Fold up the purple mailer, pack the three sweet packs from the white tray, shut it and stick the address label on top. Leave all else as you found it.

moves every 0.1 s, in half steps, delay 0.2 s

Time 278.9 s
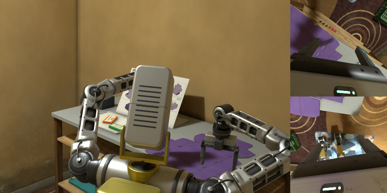C516 R574664584500600500592500461110e619622529 L504649657500600500408500538110e451607611

hold
R500496500 L500496500
R500488500e500488500 L500488500e500488500
R500478500e500476500 L500478500e500476500
R500468500e500466500 L500468500e500466500
R500458500e500460500 L500458500e500462500
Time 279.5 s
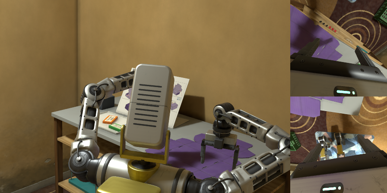C516 R574661584500600500592500461110e619619529 L504646657500600500408500538110e451605611

R500448500e498456500 L500448500e504458498
R500454500e498460500 L500454500e502460498
R500462500e500462500 L500462500e500462500
R500462500e500462500 L500462500e500462500
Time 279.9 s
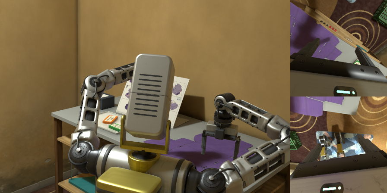C516 R574651584500600500592500461110e619610529 L504635657500600500408500538110e451596610

R500462500e500462500 L500464500e500462500
R500462500e500462500 L500462500e500462500
R500464500e500462500 L500462500e500462500
R500464500e500464500 L500464500e498462500
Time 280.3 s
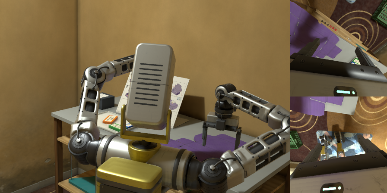C516 R574642584500600500592500461110e619601529 L504627657500600500408500538110e451587610

R500462500e500462500 L500462500e500462500
R500464500e500462500 L500464500e500462500
R500462500e500462500 L500464500e500462500
R500462500e500462500 L500462500e500462500
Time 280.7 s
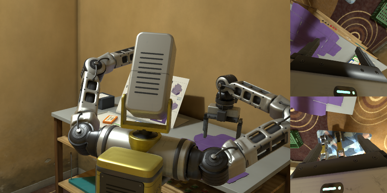C516 R574634584500600500592500461110e619593529 L504619657500600500408500538110e451579610

R500462500e500462500 L500462500e500462500
R500462500e500462500 L500462500e500462500
R500464500e500462500 L500462500e500462502
R500462500e500462500 L500462500e500462502
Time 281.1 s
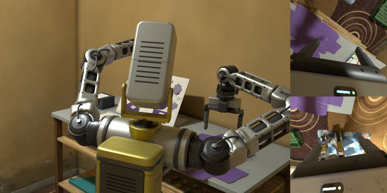C516 R574625584500600500592500461110e619584529 L504610657500600500408500538110e451570610

R500464500e502462500 L500464500e498462500
R500470500e502464500 L500470500e496462502
R500480500e502472500 L500480500e496470502
hold
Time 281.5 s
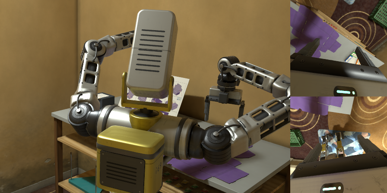C516 R574618584500600500592500461110e619576529 L504602657500600500408500538110e451562611

hold
hold
hold
hold
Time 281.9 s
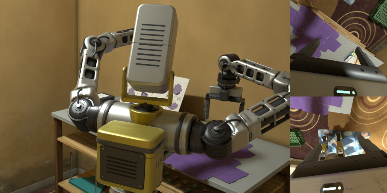C516 R574617584500600500592500461110e619574529 L504602657500600500408500538110e451560611

hold
B500500504
B501500512
B501500521
B501500529
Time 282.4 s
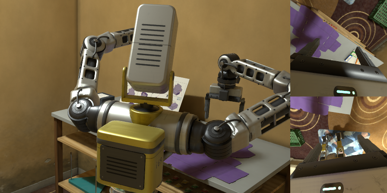C516 R574617585500600500593500462110e619574531 L503601657500600500407500538110e449560610

L498500500 B502500538
B503500546
L498500502 B503500553
R498500502 B503500559
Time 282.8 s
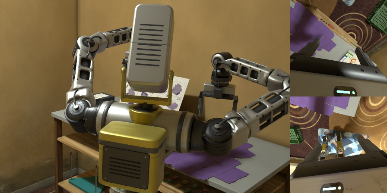C516 R567617593500600500596500472110e617574546 L489601658500600500404500528110e439560605

B503500565
L498500498 B504500570
B504501573
B504501576
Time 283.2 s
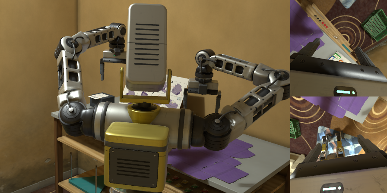C516 R552617606500600500600500491110e610574570 L463601655500600500400500509110e424560592

B504500579
B504500580
B504500579
B504500578
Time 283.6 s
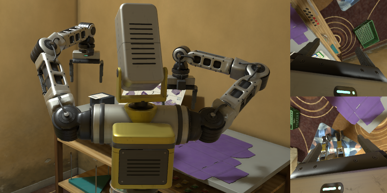C516 R530617618500600500599500515110e594574597 L432601644500600500401500485110e408560574

B504500576
L500498500 B504501573
B504501569
L500500500 B503500564
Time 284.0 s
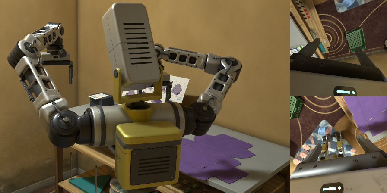C516 R505617625500600500593500538110e573574619 L404601626500600500407500462110e398560553

B503500558
B503500551
B502500544
L500500502 B502500537
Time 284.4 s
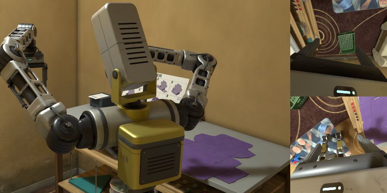C516 R485617625500600500584500555110e554574633 L385601607500600500417500445110e394560535

B502500528
R502500500 L502500502 B501500519
R502500502 B500500511
hold
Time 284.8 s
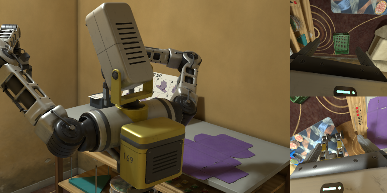C516 R474617624500600500577500563110e543574638 L377601596500600500423500437110e393560527

hold
L500500502
hold
hold
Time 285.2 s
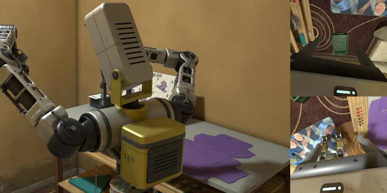C516 R473617624500600500577500564110e543574638 L376601595500600500423500436110e393560526

hold
B504500498
B512500494
B521500488
B529500484
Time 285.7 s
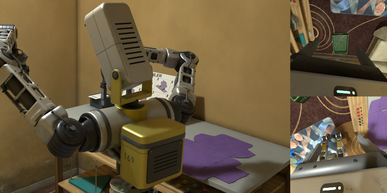C516 R473616625500600500577500564110e542574640 L376601596500600500423500436110e392560529

B537499480
B544499476
L500502504 B551499472
B556498469
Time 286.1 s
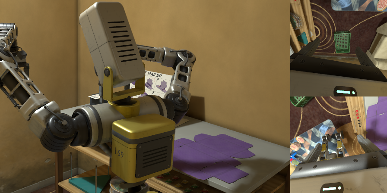C516 R470617637500600500580500560110e540574649 L371601614500600500420500440110e382560547

B561498466
R502500502 B564498464
B566498463
B567497463
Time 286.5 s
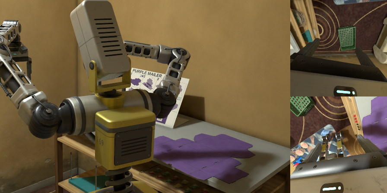C516 R465617660500600500586500551110e536574665 L365601647500600500414500449110e369560581

B568497463
B567498463
B564498464
R500500498 B560498467
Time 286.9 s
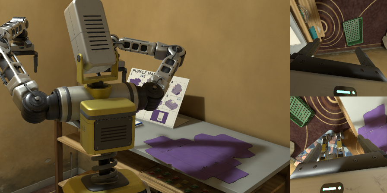C516 R463617687500600500591500541110e534574684 L362601686500600500409500459110e358560620

B556498469
B551499472
B545499475
B538499479
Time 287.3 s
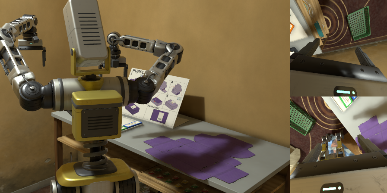C516 R464617711500600500595500531110e534574700 L363601720500600500405500468110e353560653

B530500483
R500500498 L500498496 B521500488
B513500493
hold
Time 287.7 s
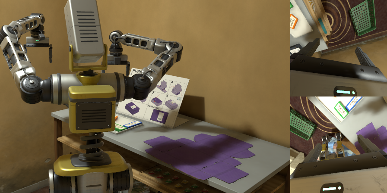C516 R465617725500600500597500526110e535574709 L365601740500600500403500474110e351560672

hold
hold
hold
R500500502
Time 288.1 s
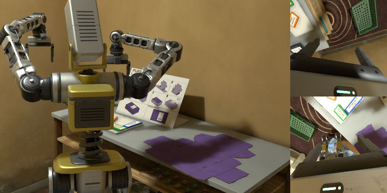C516 R466617727500600500597500525110e535574710 L366601742500600500403500475110e351560673

hold
hold
hold
B500500498
B500500492
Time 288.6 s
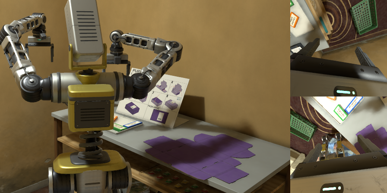C516 R466617727500600500597500525110e535574710 L365601742500600500403500475110e351560673

B500500484
B500500475
R502500500 L502500502 B499500467
B499500460
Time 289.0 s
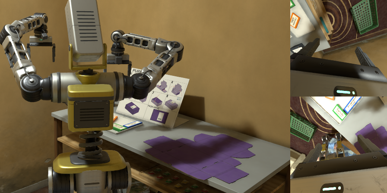C516 R469617726500600500598500522110e538574705 L369601745500600500402500478110e353560677

B500500453
L502500500 B500500447
B499500441
B499500435
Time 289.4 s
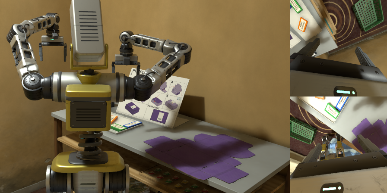C516 R482617722500600500600500508110e549574691 L386601754500600500400500491110e361560690

R502500498 B500500431
B500500427
B499500424
B499500422
